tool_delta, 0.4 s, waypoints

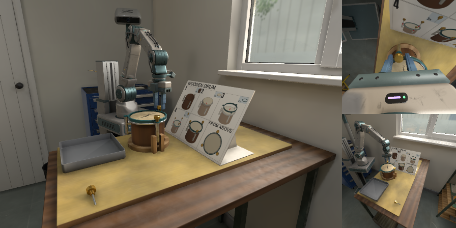R -55 218 923, 0 100 0, 78 0 -63, 34. Base. Camera 1252, 0 27 96, 100 0 0

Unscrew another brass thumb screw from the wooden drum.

R501500500500500612500
